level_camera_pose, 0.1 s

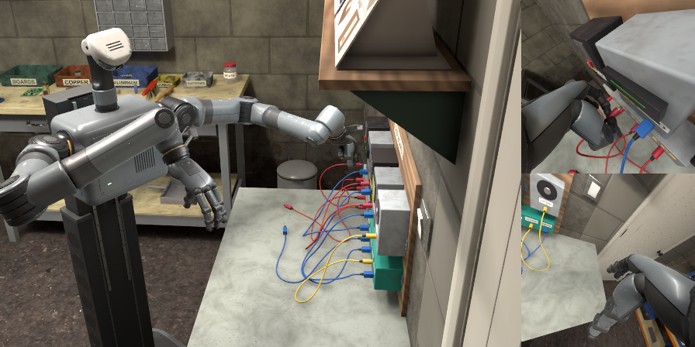R -156 660 1124, 0 100 0, 73 0 -68, 96, tips 17 -13 122, 29 106 123, 6 107 125, -18 107 121. L 285 807 1649, 17 97 -16, -36 -9 -93, 0, tips 27 -33 107, 25 -56 109, 6 -44 65, -13 -41 58. Base. Camera 1002, -1 45 89, 100 3 0
R461665531500600500573500432096t500500500i500500500m500500500r500500500 L571702662517597484464491407000t500500500i500500500m500500500r500500500 B500500500

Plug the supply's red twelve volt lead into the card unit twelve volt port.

L573702662517597484464491407000t501482491i499517487
